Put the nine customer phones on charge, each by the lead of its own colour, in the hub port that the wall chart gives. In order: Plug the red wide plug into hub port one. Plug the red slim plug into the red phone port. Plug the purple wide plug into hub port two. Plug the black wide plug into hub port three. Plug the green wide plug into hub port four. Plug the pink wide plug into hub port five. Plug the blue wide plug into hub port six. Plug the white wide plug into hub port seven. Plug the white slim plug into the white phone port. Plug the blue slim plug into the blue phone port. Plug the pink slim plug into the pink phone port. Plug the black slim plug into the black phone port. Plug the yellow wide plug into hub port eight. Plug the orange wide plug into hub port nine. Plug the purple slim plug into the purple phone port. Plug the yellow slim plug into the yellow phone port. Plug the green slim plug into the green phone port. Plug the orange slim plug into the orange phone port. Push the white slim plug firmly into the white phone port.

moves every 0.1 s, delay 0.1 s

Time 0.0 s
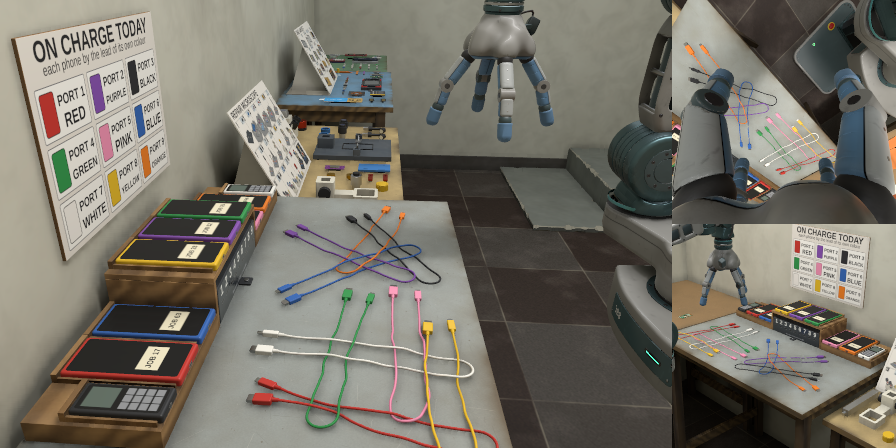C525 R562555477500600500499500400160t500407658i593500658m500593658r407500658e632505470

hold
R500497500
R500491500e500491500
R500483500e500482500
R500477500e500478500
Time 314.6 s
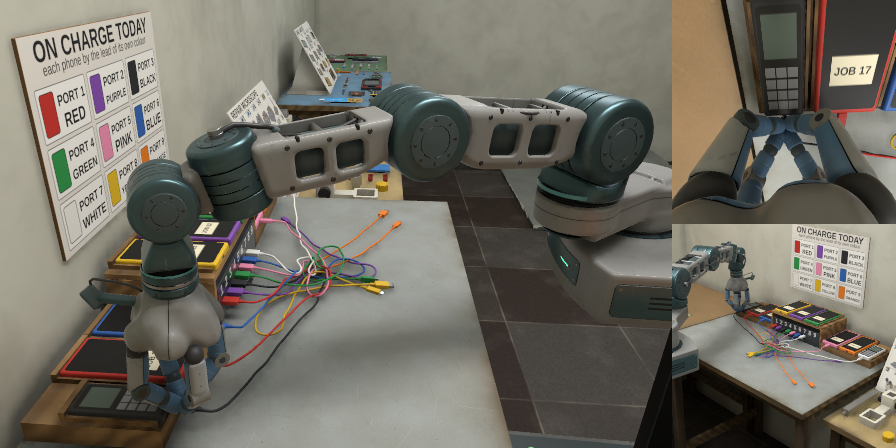C525 R453618382497600500579502561001t500490654i513500656m500509654r491500655e521542407

Rt500490503i507500501m500510503r489500503
Rt500493502i508500502
Rt500494502r496500501
Rt500494503
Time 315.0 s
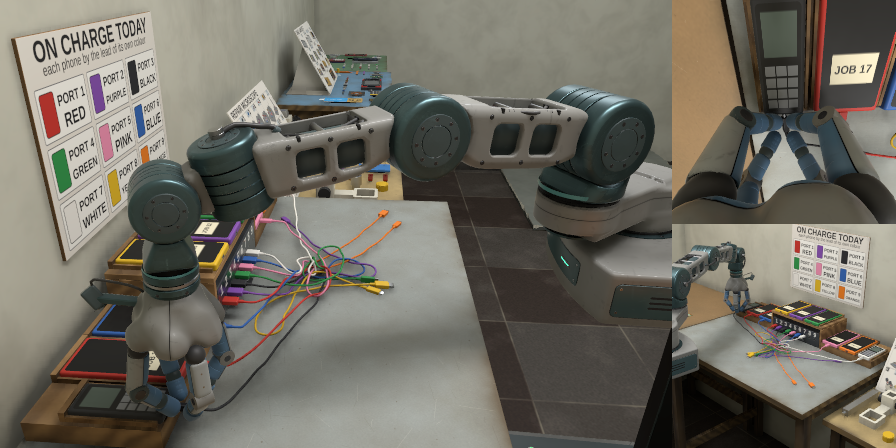C525 R453618382497600500579502562016t500484656i518500656m500519657r481500657e522542407

Ri504500502
Rt500494503m500500501r501500500
Ri504500502
Rt500493503i504500502m500499500
R498500501500499501500
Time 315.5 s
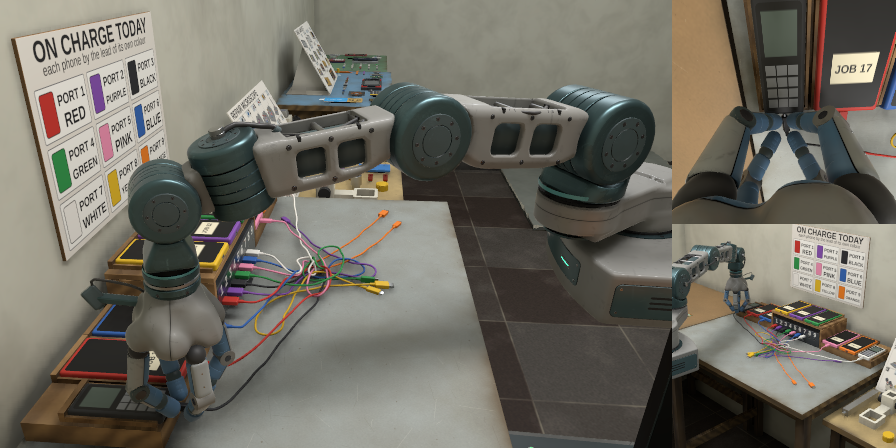C525 R453618381497600500579502562017t500483657i518500657m500520658r481500657e522542407

R499500502500498501500t500492503i505500502
R500500502500497501500
R501501501500497501500
Rt500493502
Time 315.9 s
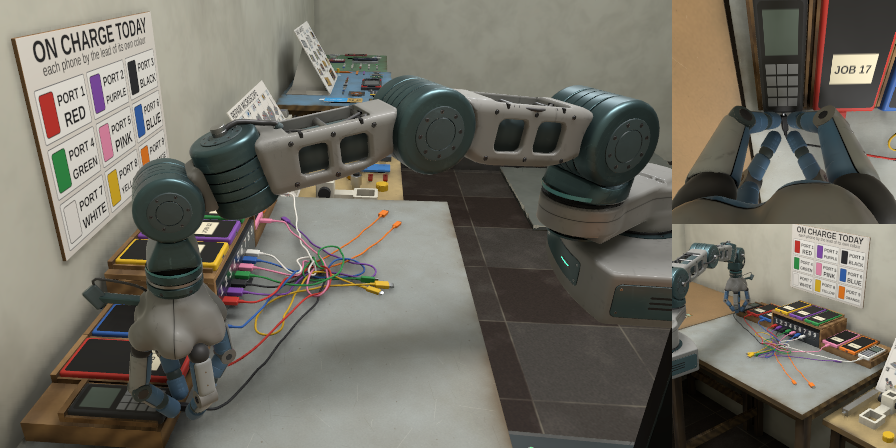C525 R454618382496600500577503564019t500481658i519500658m500519657r481500657e523540406

hold
Ri502500501
Rt500496502
hold
Ri501500500
Rt500497501
R501501500
R503501499500499501500i500500501
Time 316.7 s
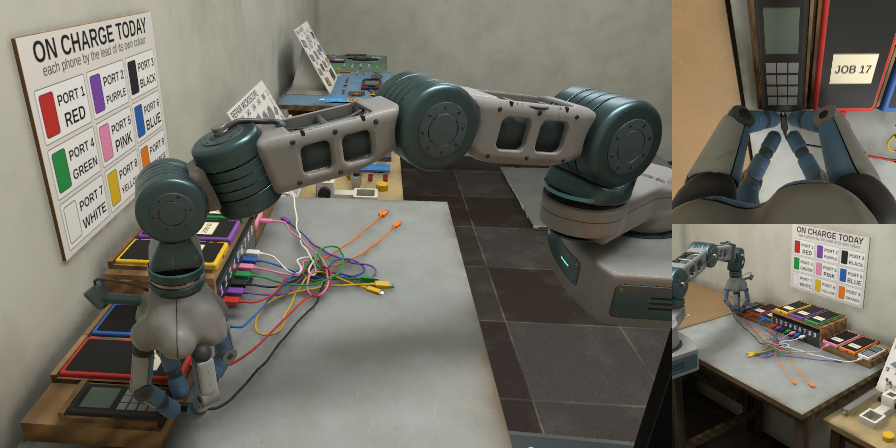C525 R454618382496600500576503565020t500480658i521500658m500519657r481500657e523538406

R505501499500499502500i499500500
R505500499t500500499
R503499500500500501500t500503499i498500499
Rt500504499
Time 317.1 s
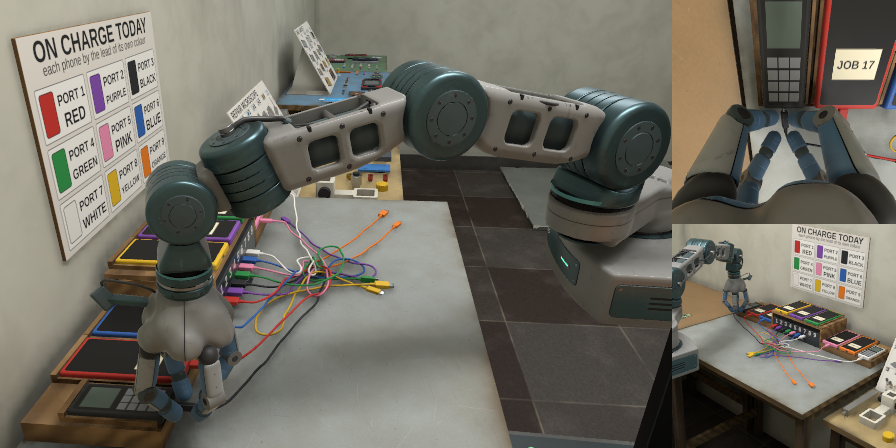C525 R456618382494600500575505565023t500477659i521500658m500519657r481500657e525535405

hold
hold
hold
Rt500506500i495500500m500496500r504500500
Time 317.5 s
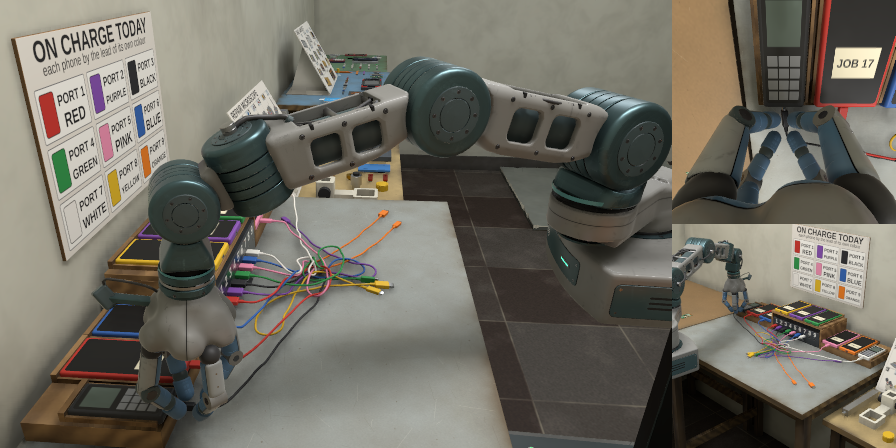C525 R456618382493600500575505565019t500481658i519500658m500519657r481500657e526534405

Rm500495500
Rt500506500i497500500r505500500
Rt500506499i501500499m500495500r505500500
Rt500501499m500495500r505500500
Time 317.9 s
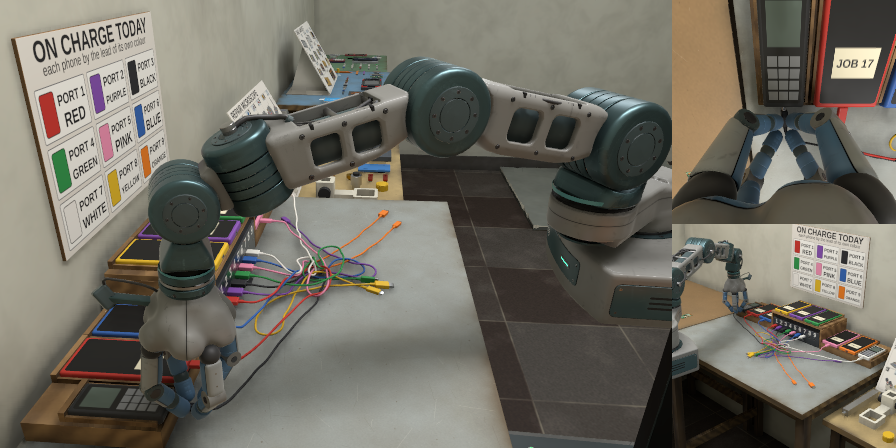C525 R456618382493600500575505565010t500486658i517500658m500515657r485500657e526534405

Rm500495500r505500500
Rm500495500r505500500
Rm500494500r506500500
Rm500497499r503500499
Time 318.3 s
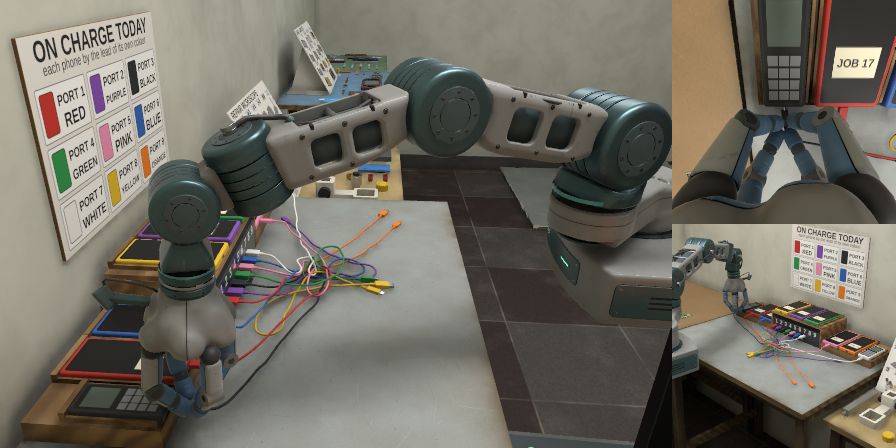C525 R456618382493600500575505565005t500487657i518500657m500511658r488500658e526534405

Rt500509496i487500494m500485491r515500491
Rt500503500i497500500m500495498r506500498
Rt500504501i497500501
Rt500501499i499500499m500493496r507500496
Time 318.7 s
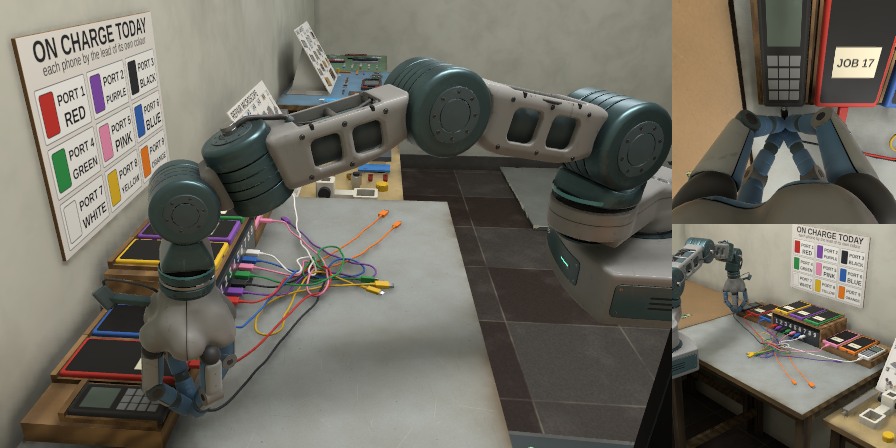C525 R456618382493600500575505565002t500489657i514500656m500510658r490500658e526534405

Rt500513492i483500490m500477486r523500486
Rt500516490i478500487m500472483r528500482
Rt500517490i476500486m500471481r530500481
Rt500518490i475500485m500469480r531500480
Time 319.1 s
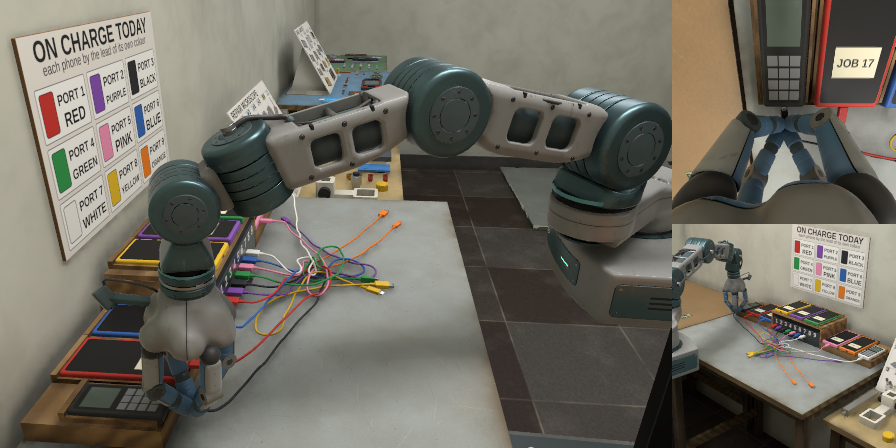C525 R456618382493600500575505565001t500489657i514500656m500509658r490500658e526534405

R500500500t500519489i475500484m500469479r531500479
Ri474500483m500468478r531500478
Rt500520488i473500482m500467477r532500477
R499500500m500467476r533500476
R498500500t500521487i472500481m500466475
R497500500t500522486i470500479m500464473r535500473
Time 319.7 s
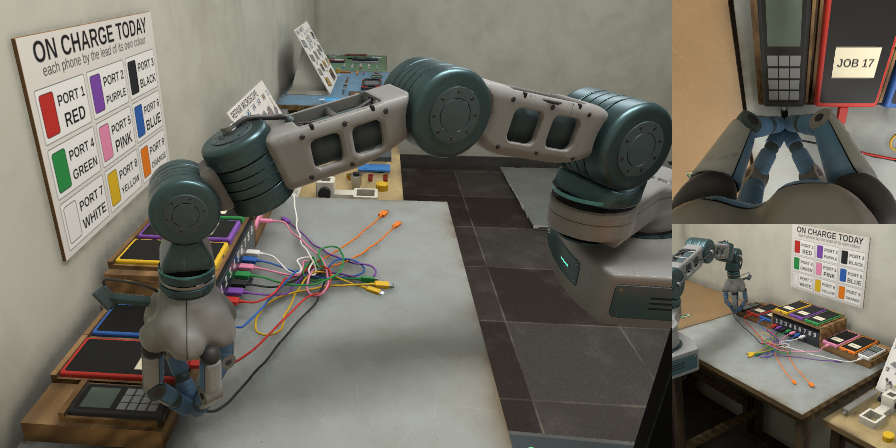C525 R456618382493600500575505565000t500489657i513500656m500509659r491500659e526534405

R496500501t500524484i467500476m500461470r538500470
Rt500525483i466500474m500460468r539500468
R496500501500500501500
hold
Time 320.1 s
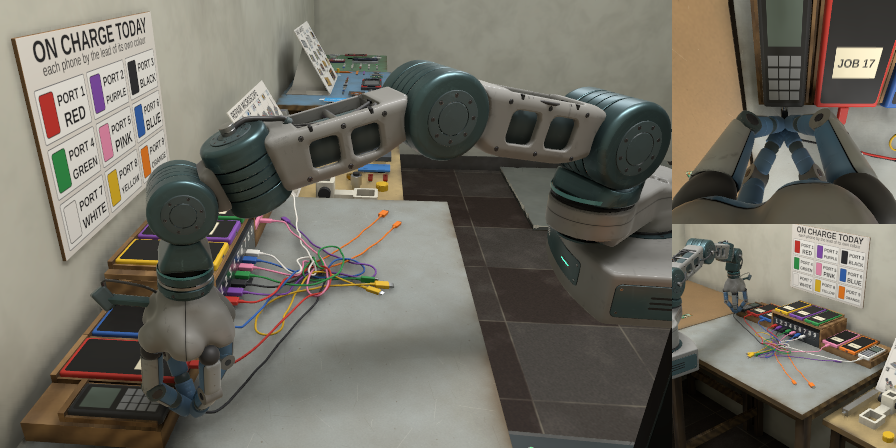C525 R456618382494600500575504566000t500489657i513500656m500508659r491500659e525535405

hold
R495500501
R494499501
R493499501
hold
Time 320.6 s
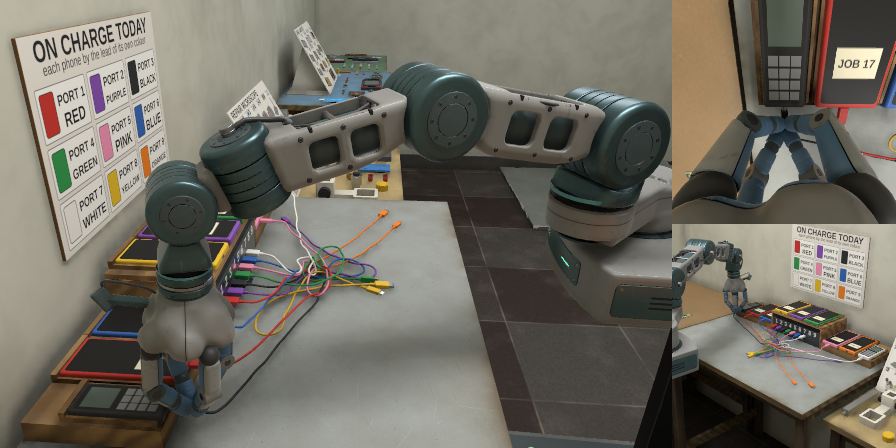C525 R456618382494600501575504566000t500489657i513500656m500508659r491500659e525536405

R493498501
hold
hold
R493499501500500505500
R494501502500500509500
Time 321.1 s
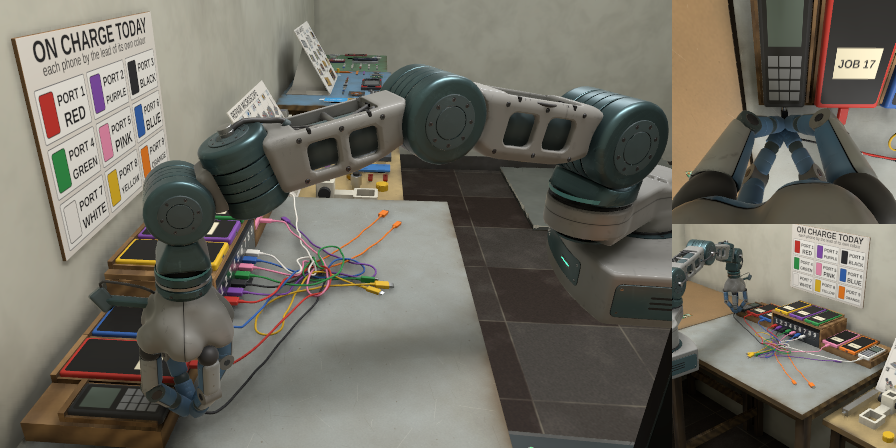C525 R456618382495600501575503566000t500490657i513500656m500508659r491500659e525536405

R493500502
R491497502499501499500
R489496502499501493500
R489495502499500491500
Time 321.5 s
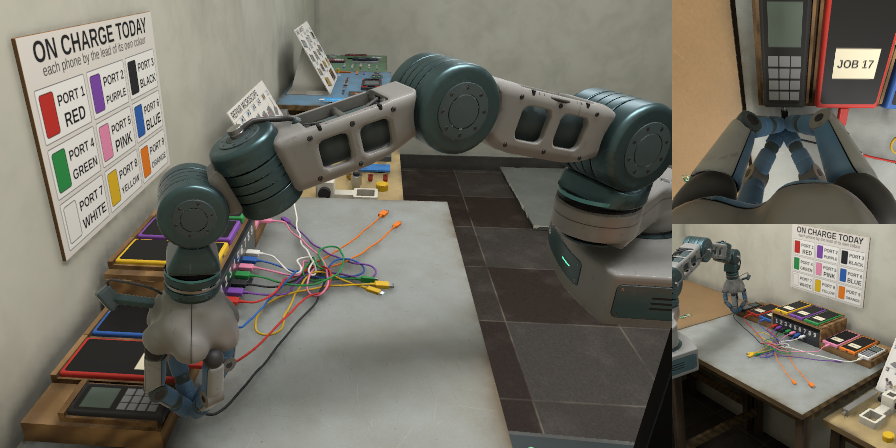C525 R456619382492600501575506566000t500490657i513500656m500508658r491500659e526534404

R492496502
R494499502499500505500
R496500501500500509500
R496499501500500507500
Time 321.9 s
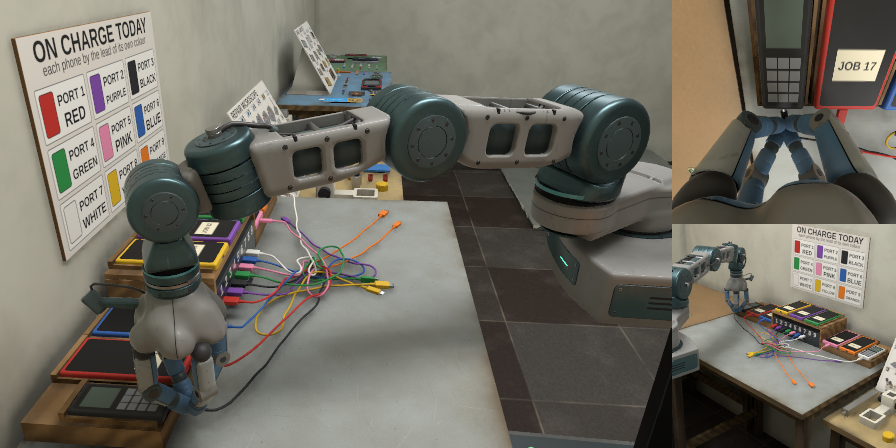C525 R455618382499600500575500566000t500490656i514500657m500508658r491500659e522540407

hold
hold
hold
R494499502500501505500
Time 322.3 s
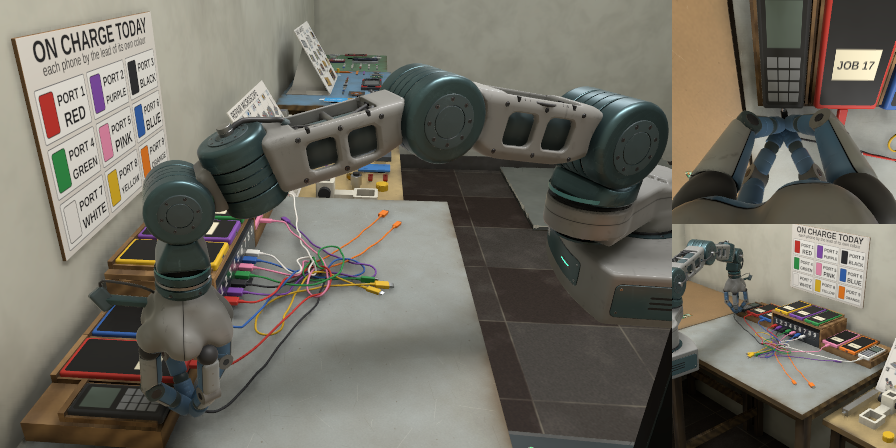C525 R455619382495600500575504566000t500490657i513500657m500508658r491500659e524536405

R494500502500501509500
R493500502
R490497502500500499500
R489495501499500493500
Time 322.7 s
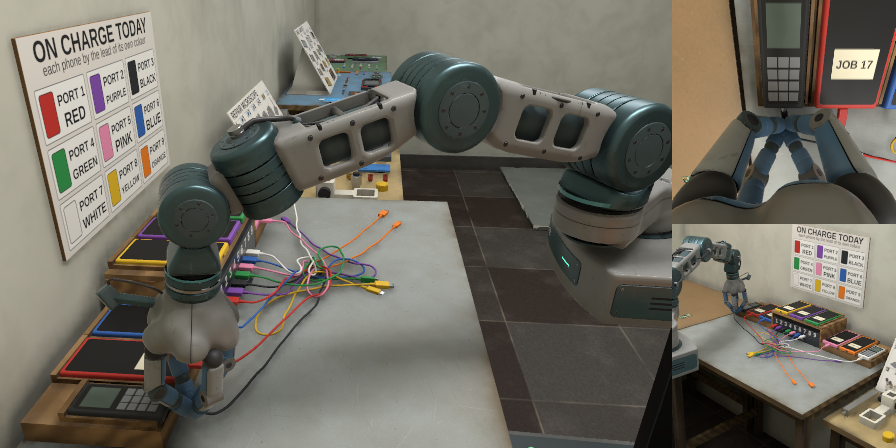C525 R456619382489599501575508566000t500490656i513500657m500508658r491500659e527533404

R488495501499500492500
R491496502499500495500
hold
hold
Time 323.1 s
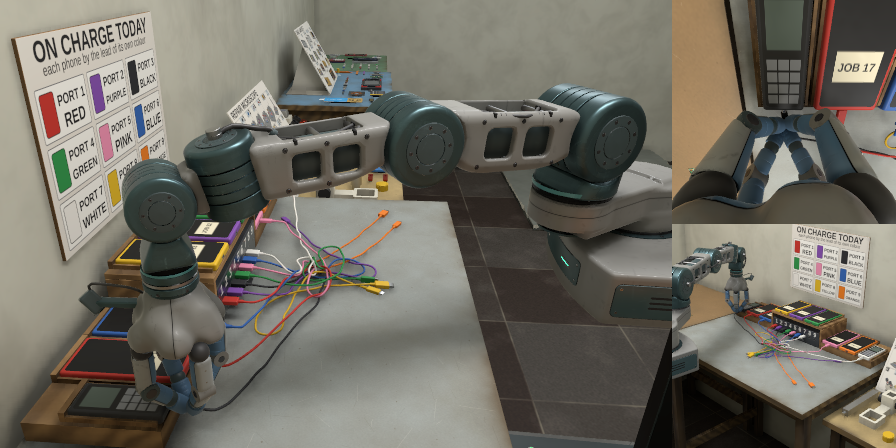C525 R455618382502600501575498566000t500491656i514500657m500508658r491500659e520545409

hold
hold
R493498501499501503500
R494499501500501506500
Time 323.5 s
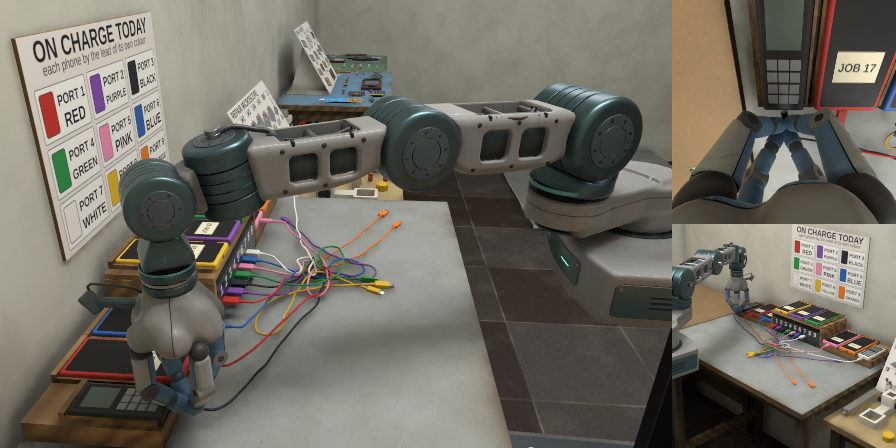C525 R455618382502600500575498566000t500491656i514500657m500508658r491500659e519546409

R495500500500500508500
R494500500500500508500
R493499500500500506500
hold
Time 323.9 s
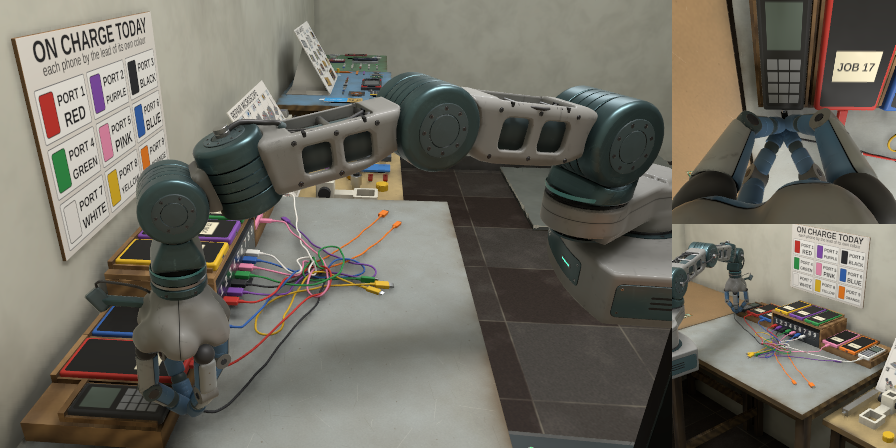C525 R455618382496600500575503566000t500491656i514500657m500508658r491500659e524538406

hold
hold
R492498500500500502500
R492497500499500500500
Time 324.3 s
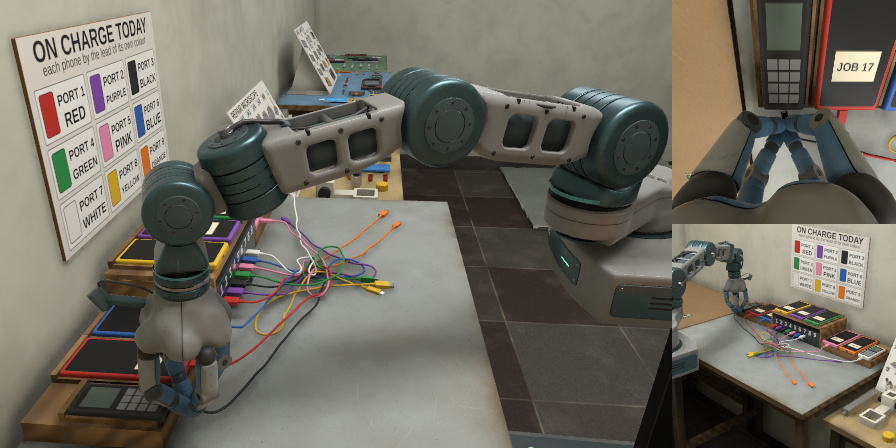C525 R455619382494600501575504566000t500491656i514500657m500508658r491500659e524537405

R492496500499500499500
R492495500499500499500
R493496500499500500500
hold
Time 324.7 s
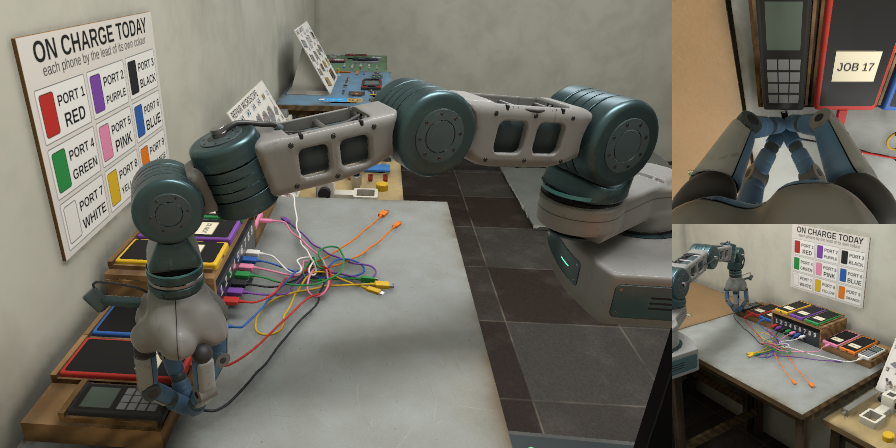C525 R455618382499600501576501565000t500491656i514500657m500508658r491500659e522541407

hold
hold
R493497500
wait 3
R498499500500500501500
R497497500500501502500
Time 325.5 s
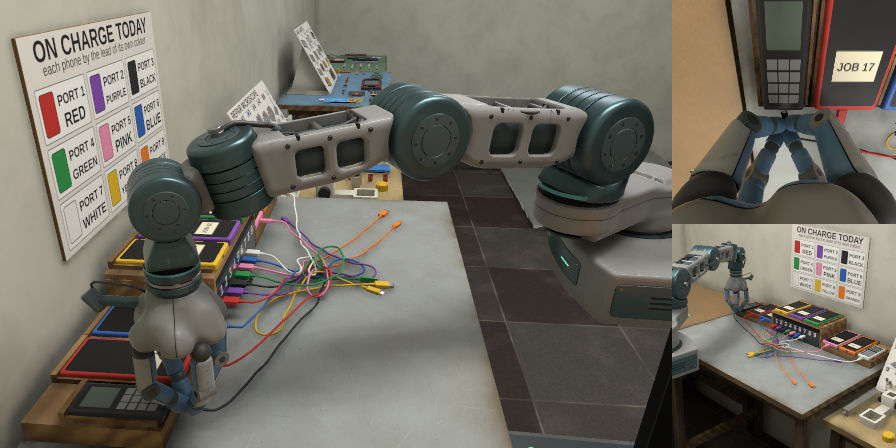C525 R455618382499600500576500565000t500491656i514500657m500508658r491500659e521542407

R496497500499504502500
R496497500499509502500
R495498499500512502500
R496499500500511502500
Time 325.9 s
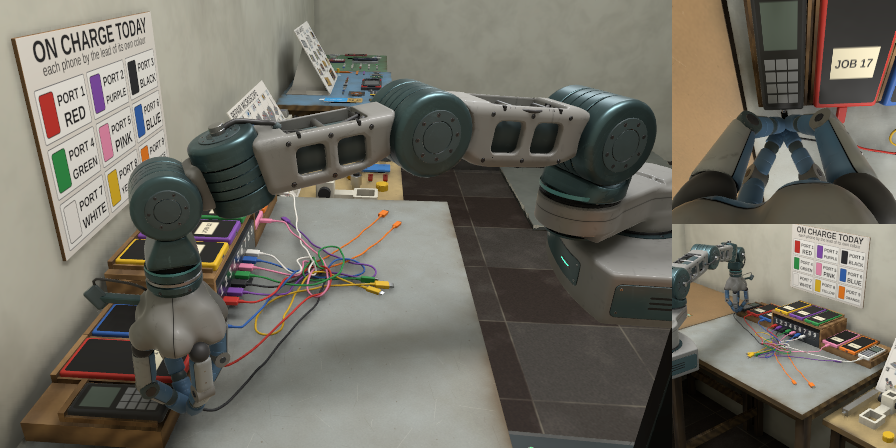C525 R455618381499600500580501561000t500491656i514500657m500508658r491500659e522541407

R496498501500507501500
R496498501
hold
hold
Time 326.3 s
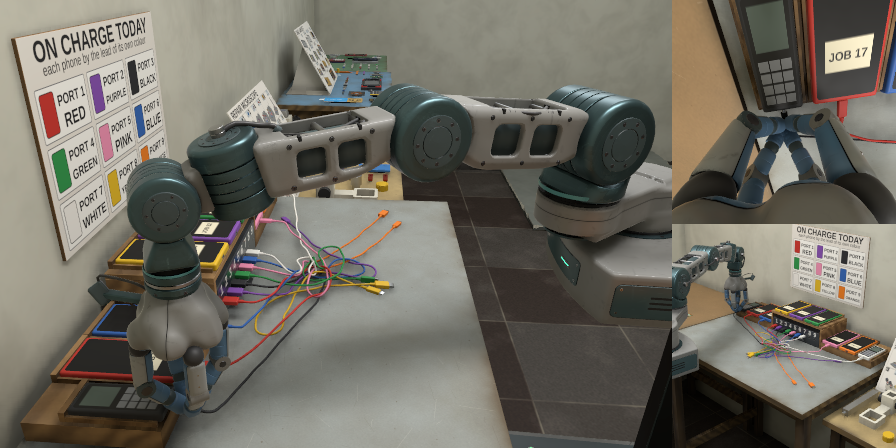C525 R455618381499600501585500552000t500491656i514500657m500508659r491500659e522542406

hold
R494498502
R492498502500500502500
R491498503499499501500
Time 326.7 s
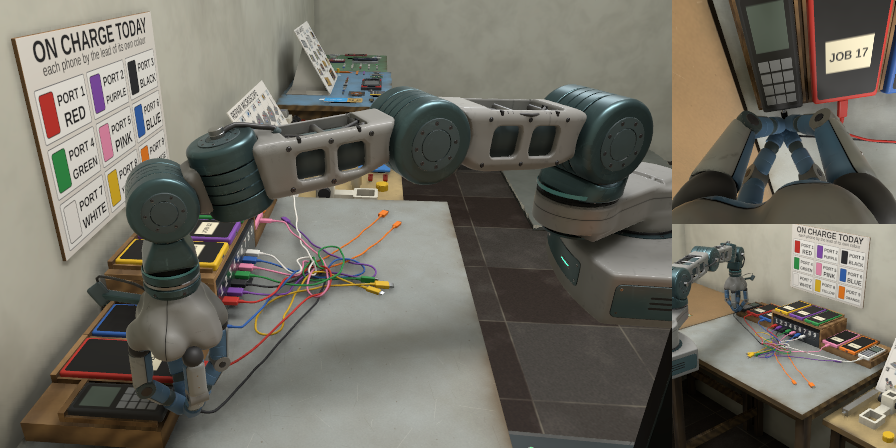C525 R455618381499600501585500553000t500491656i514500657m500508659r491500659e521543407

R491497503499498499500
R492498503
hold
hold
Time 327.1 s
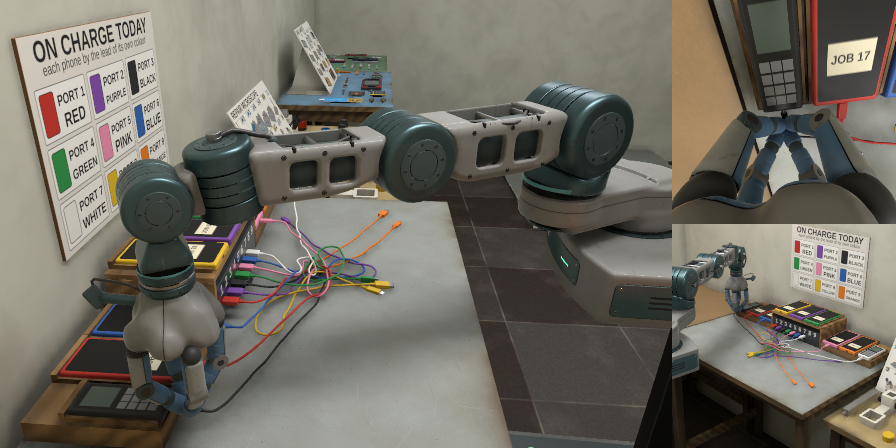C525 R454618381502600501584498555000t500491656i513500657m500508659r491500659e519550410

hold
hold
hold
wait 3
R495500500499499503500e507484490
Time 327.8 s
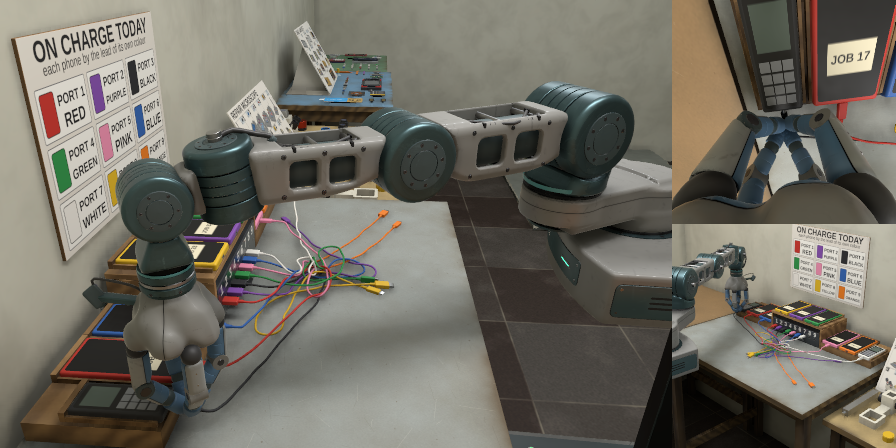C525 R454618381502600501584498555000t500491656i513500657m500508659r491500659e519550410

R495499502500498507500e515468482
R495498503500498509500e518470484
R495498503500499508500
R495497503
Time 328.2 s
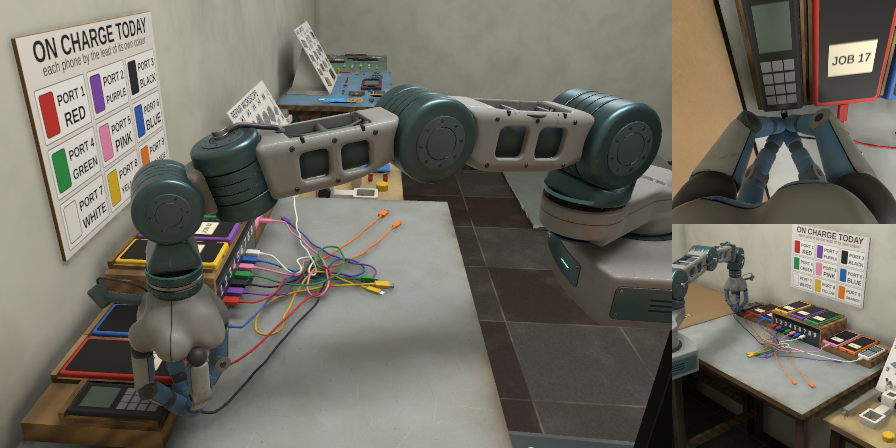C525 R455618381497600500582503557000t500491656i513500657m500508659r491500659e523541405

R494498503501500504500
hold
hold
hold
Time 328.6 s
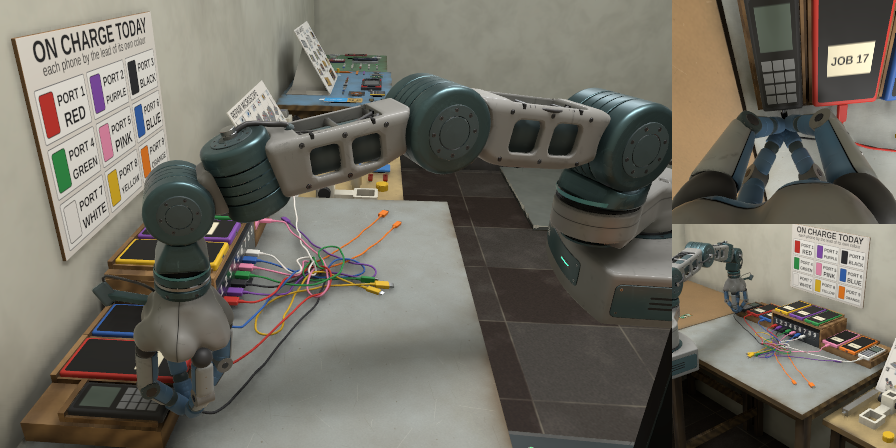C525 R455618381493600501582505558000t500491656i514500657m500508659r491500659e526538404

R494498502500501504500
R493499502500501506500
R492497502500500503500
R491495503499500498500
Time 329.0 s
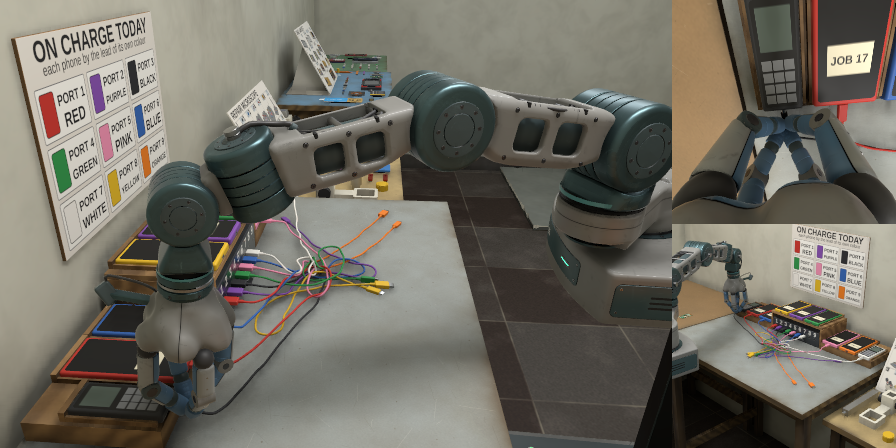C525 R455619381491600501582507557000t500491656i513500657m500508659r491500659e527537403

R491497503499501500500
R492499502500501506500
R493498502500501506500
R491495502499500499500
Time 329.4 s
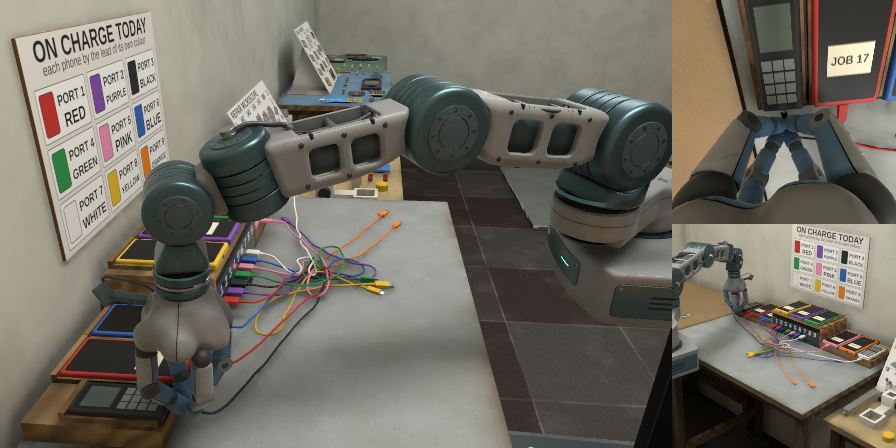C525 R455618381492600501582506557000t500491656i513500657m500508659r491500659e526538403

R491497503499500500500
R492500503500500506500
R493497502500501506500
R491495502500501499500
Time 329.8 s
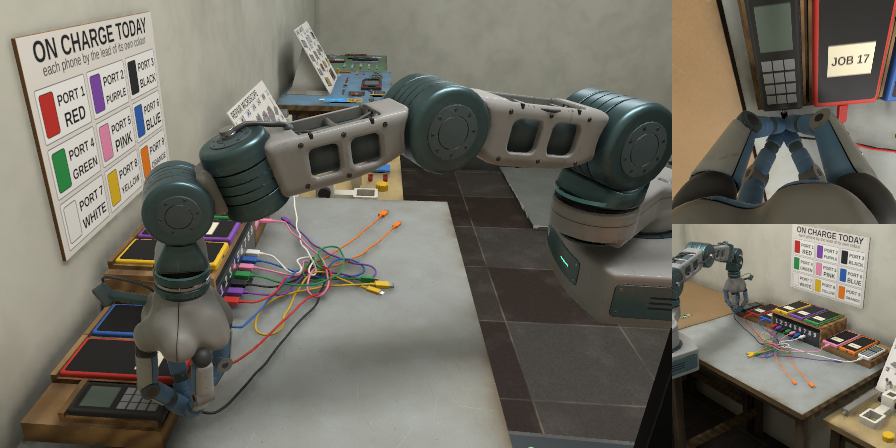C525 R455618381492600501581506558000t500491656i513500657m500508659r491500659e526538403

hold
R492498503499501502500
R492498503499501505500
hold
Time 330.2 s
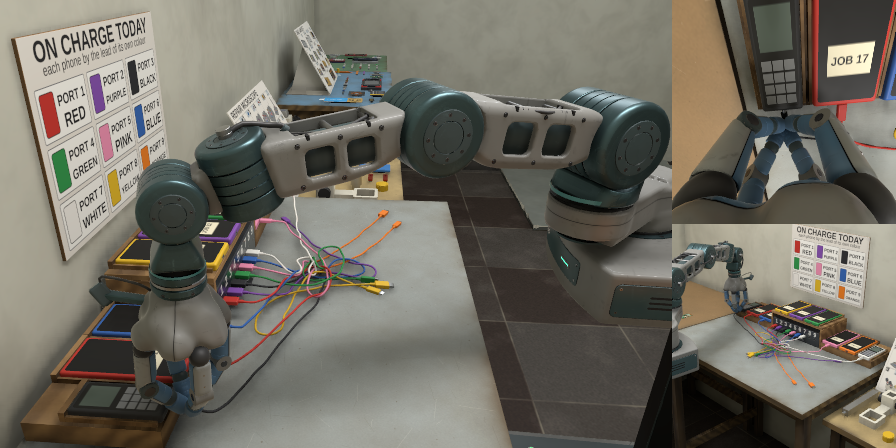C525 R455618381495600501582504557000t500491656i513500657m500508659r491500659e525539404

hold
R498499501500500501500
R497498502500500502500
R498498502
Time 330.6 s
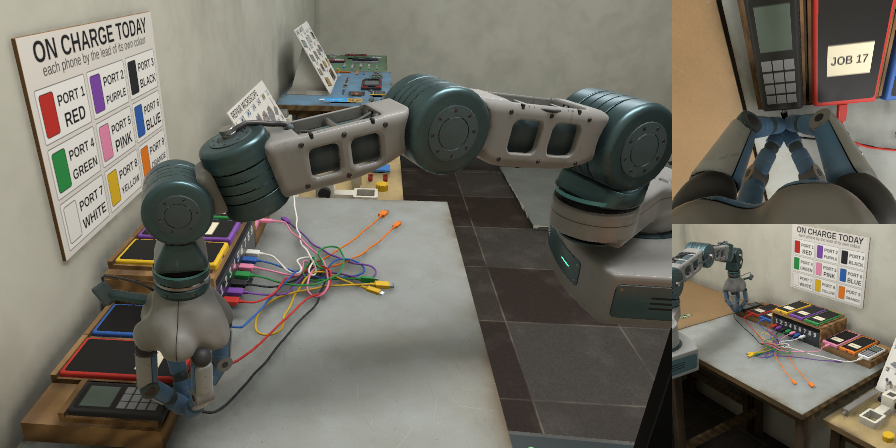C525 R455618381494600501582505557000t500490656i513500657m500508659r491500659e525538404

R499497502t500523485i466500475m500462469r539500469
R499498502500501502500t500516489i474500482m500472478r529500478
Rt500501497i492500494m500494492r507500492
R499496501t500491500i505500500m500510498r491500498
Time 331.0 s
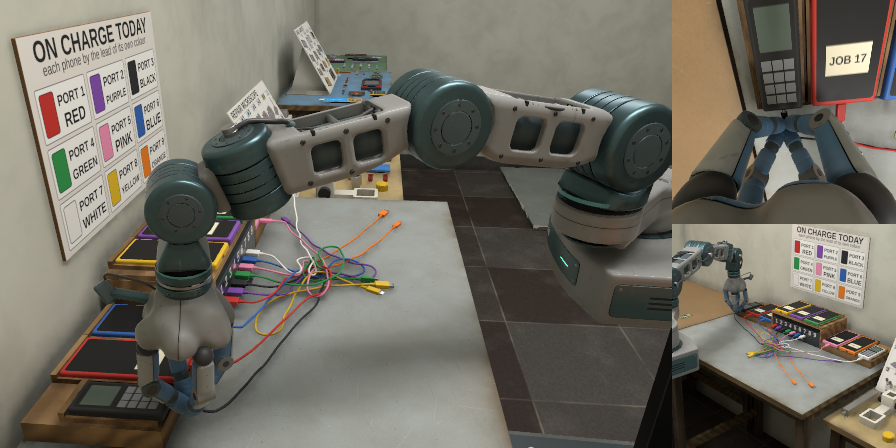C525 R455618382493600501582506557000t500490656i513500657m500508658r491500659e527537403

Rt500489502i507500501m500512500r490500499
R499501500t500490502i508500502
R500500499t500496501i505500501
hold
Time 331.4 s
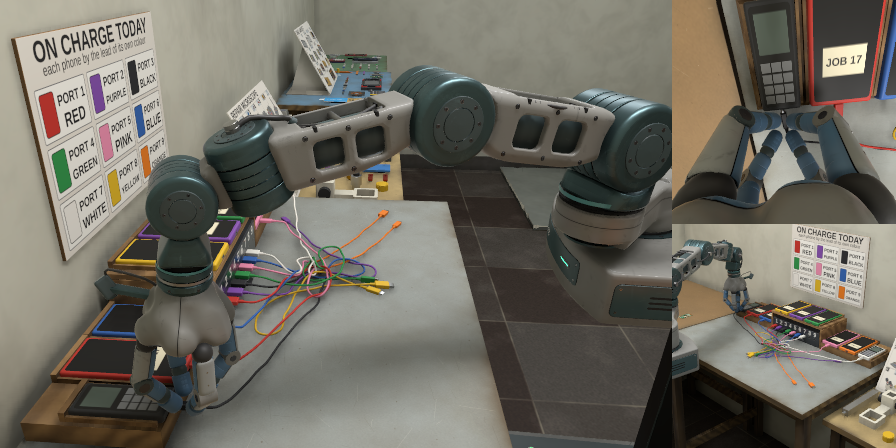C525 R455617382492600501582506557018t500480657i518500657m500518657r482500657e527536403

hold
R500502501
Ri499500500
R500501501
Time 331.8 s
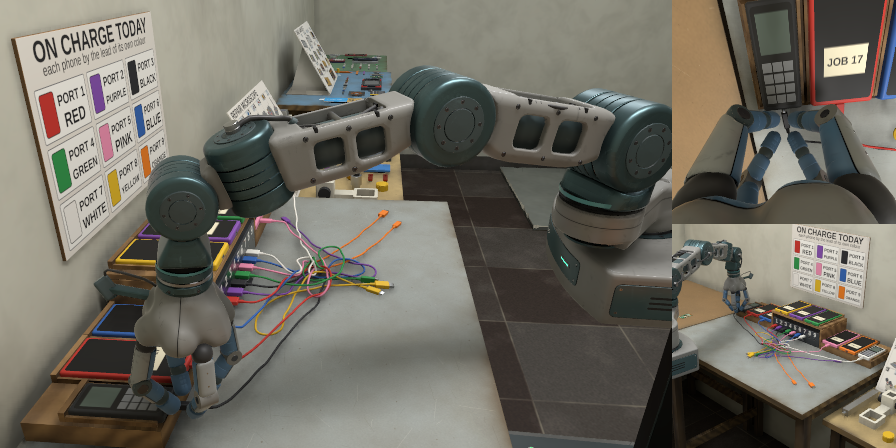C525 R455617382492600501582506557022t500480657i521500657m500520658r480500657e527536403

hold
hold
R501501500500499502500
R502503500501497506500
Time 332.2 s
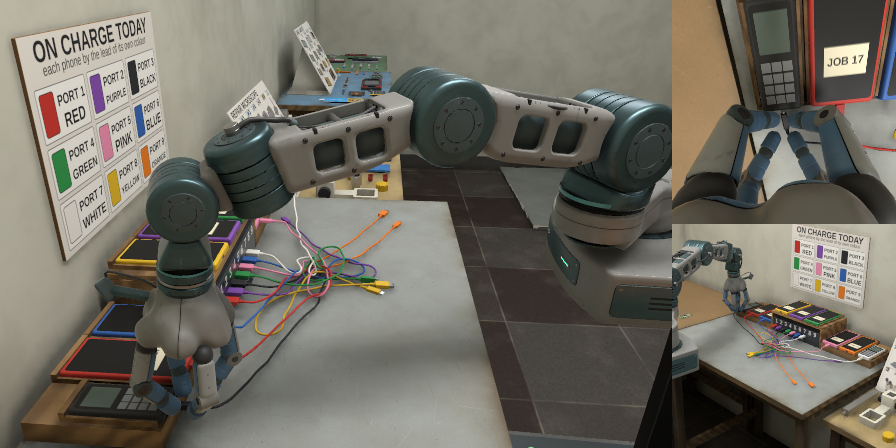C525 R454618382491600501582507557022t500480657i520500657m500520658r480500657e527536403

R504504499502495509500
R504503499502495510500
R504503501501495510500
R504504501501495509500
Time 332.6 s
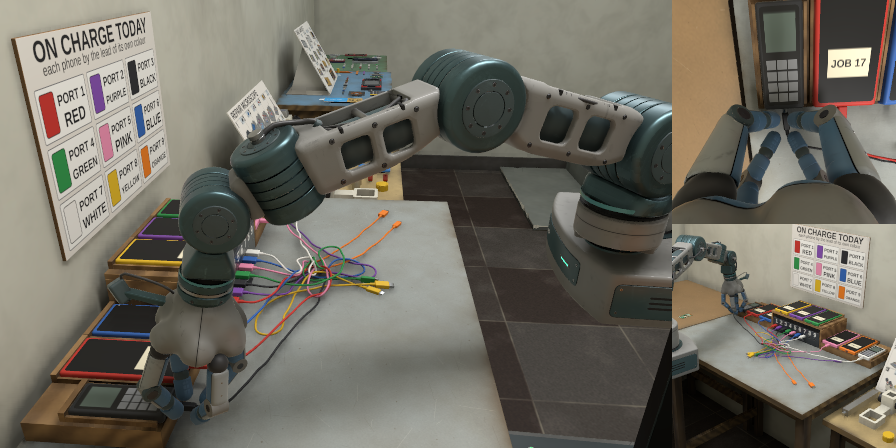C525 R455619382479598502576516563021t500480657i520500657m500520658r480500657e533531400

R503503500501497506500
R501501500501499503500
R500500500
hold
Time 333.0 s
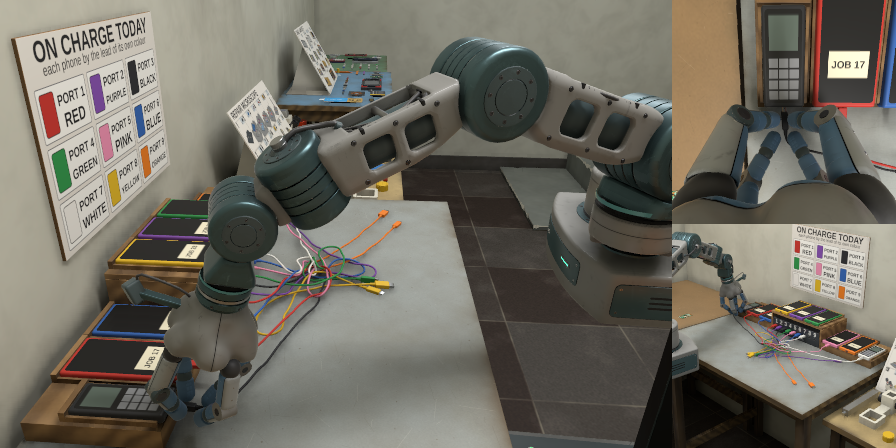C525 R456620382471596502573521566021t500480657i520500657m500520658r480500657e538528399

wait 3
R500501499i500500501
hold
hold
Rt500499500i501500500m500501500r498500500
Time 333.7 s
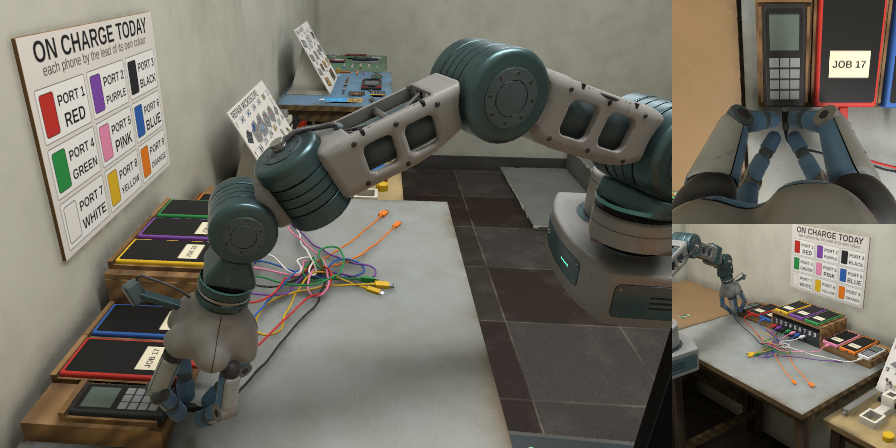C525 R456620382471596502573521566021t500480657i520500658m500520658r480500657e538528398

R501500500t500495501i505500500m500505500r495500501
Rt500495500i506500499r495500500
R501501501500498497500i506500499
R500502501500497494500t500499500i502500500
R500503502499497493500
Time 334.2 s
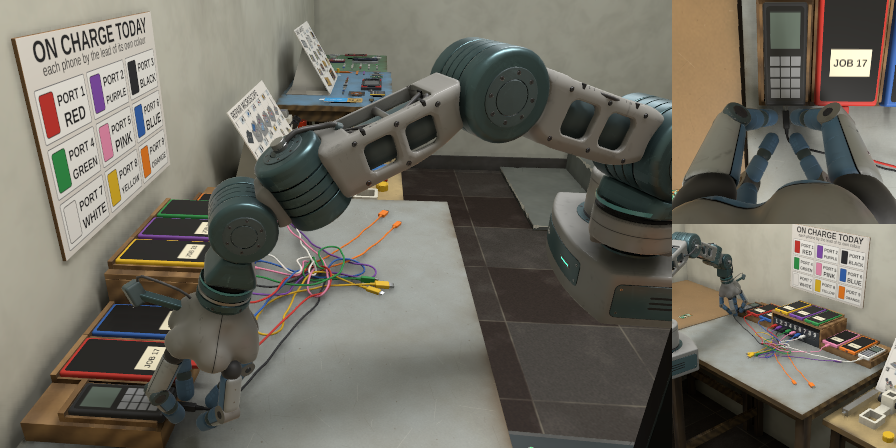C525 R457620382473596502572519567030t500475657i526500657m500524658r476500657e538528399

R500502502499497494500i499500500
R500500502500498496500
R500500501
Ri499500500
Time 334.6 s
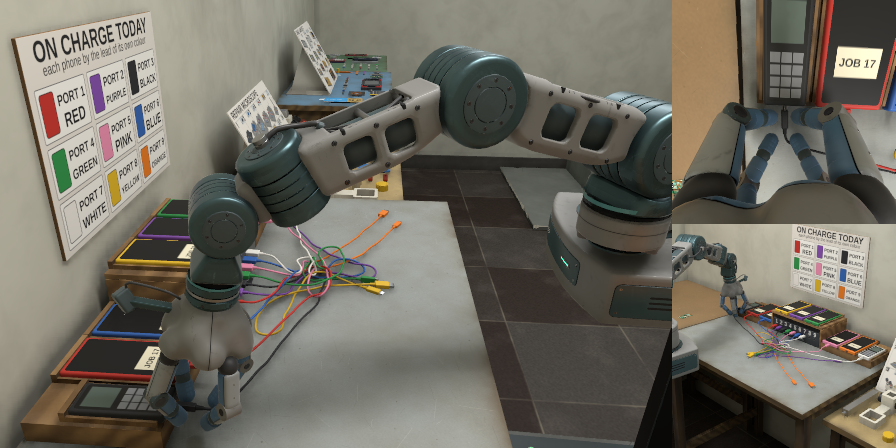C525 R457621382481598500571514569031t500475658i526500658m500525658r475500657e534530401

hold
hold
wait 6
R500500501
hold
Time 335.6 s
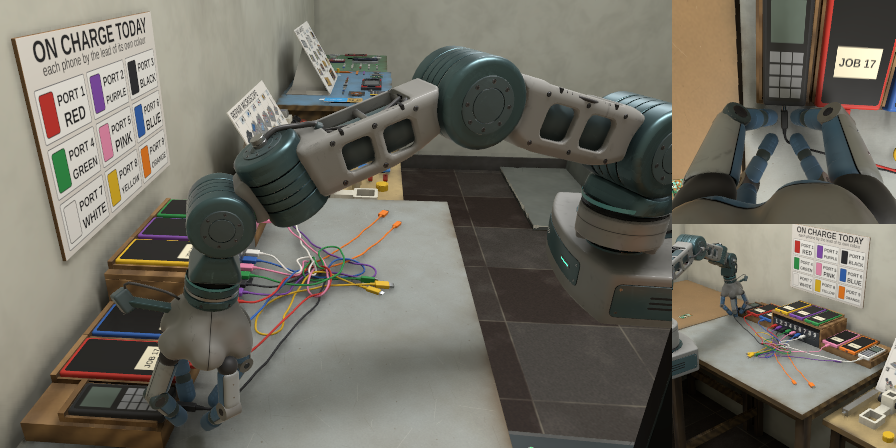C525 R457621382481598500571513569031t500475658i525500658m500525658r475500657e534530401

hold
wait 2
Rt500505500i495500500m500495500r504500500
hold
Rt500505500i495500500m500495500r504500500
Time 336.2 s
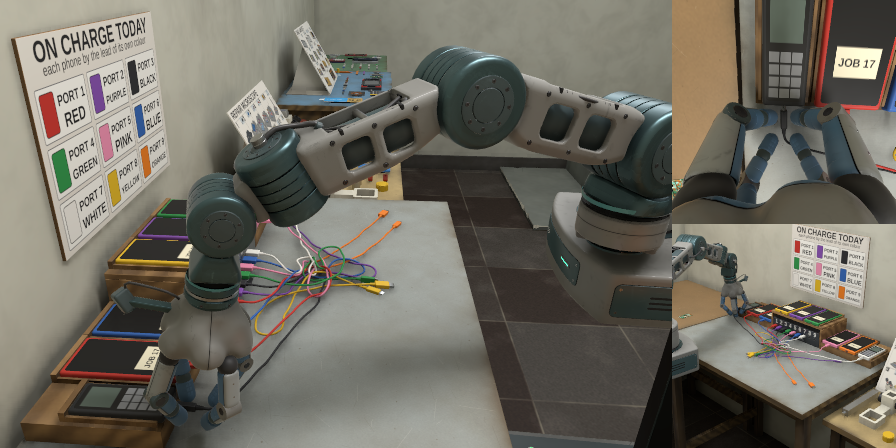C525 R457621383481598500571513569030t500476658i524500658m500525658r476500657e534530401

Rt500506500i495500500m500494500r504500500
Rt500505500i495500500m500495500r504500500
Rt500506500i495500500m500495500r504500500
Rt500500499i500500499m500494499r505500500
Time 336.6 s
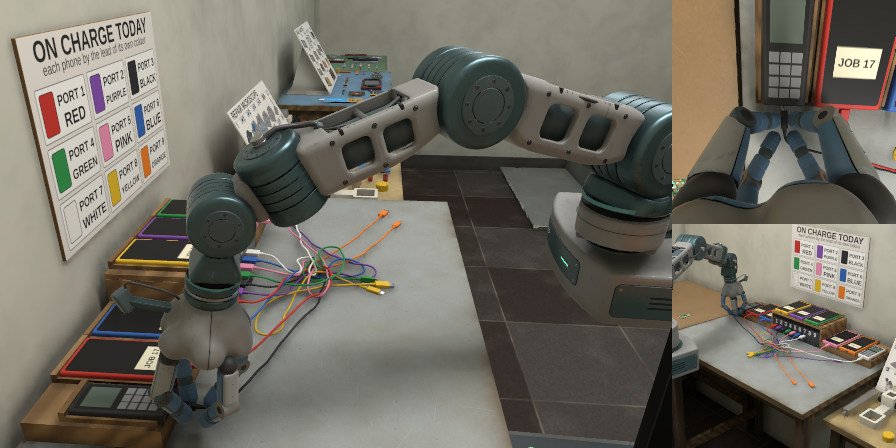C525 R457621382481598500571513569016t500482658i519500658m500518658r481500657e534530401

Ri500500499m500494499r505500500
Rm500494499r505500500
Rm500494499r505500500
Rm500493499r505500500
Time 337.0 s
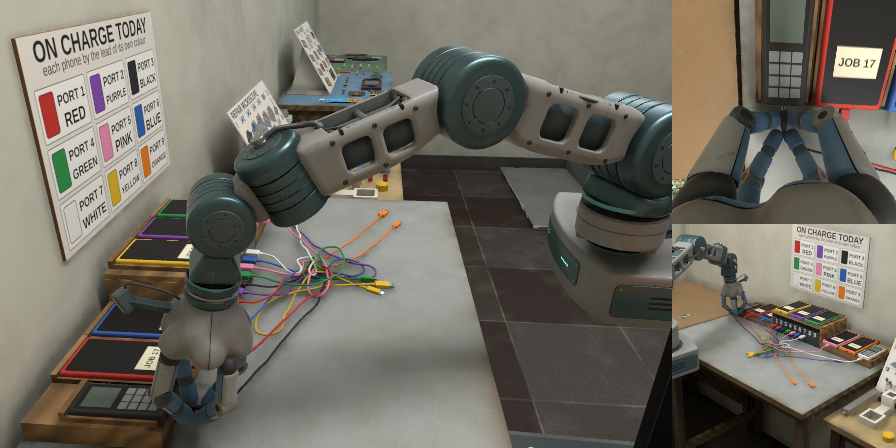C525 R457621383481598500571513569014t500481658i519500658m500515658r485500658e534530401

Rt500505498i493500497m500492496r507500497
Rt500514493i478500489m500477486r521500487
Rt500523487i466500478m500465474r533500475
Rt500524485i464500475m500462471r536500472
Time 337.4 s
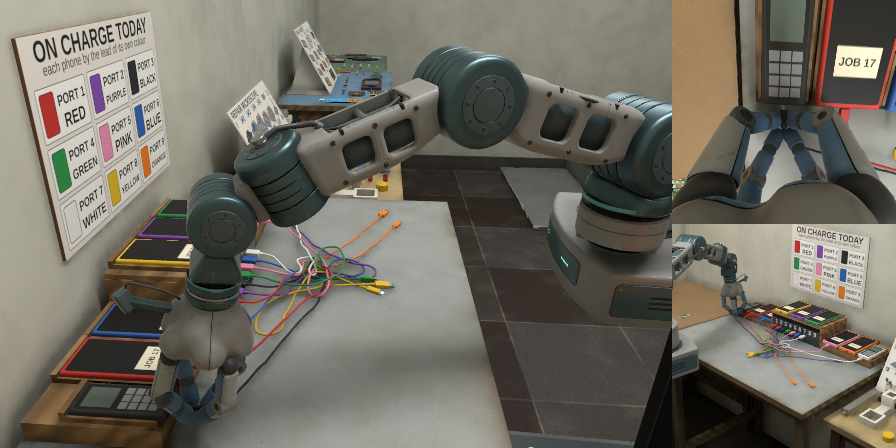C525 R457621382481598500571513569010t500483657i517500657m500513658r487500658e534530401

Rt500521487i469500478m500466475r532500476
Rt500523486i466500475m500464472r534500473
hold
hold
